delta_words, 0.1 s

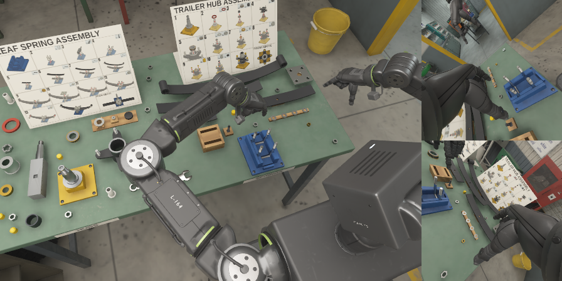R 430 758 597, -1 100 0, -71 -1 70, 61, tips 13 -11 103, 13 89 104, 5 36 62, -8 34 56, -18 33 50. L 156 799 526, -1 100 0, -93 -1 -37, 52, tips 13 5 105, 12 -83 105, 5 -36 62, -9 -34 56, -18 -33 50. Base. Camera 988, 3 88 48, 100 -3 0

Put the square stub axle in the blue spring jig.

R left 4 away 1 tipaway 0 open 1t500500500i500500500m500500501r500500500l501500500 L left 4 down 1 away 1 tipaway 0 open 1t500500500m500500500r500500500l500500499 B523533541
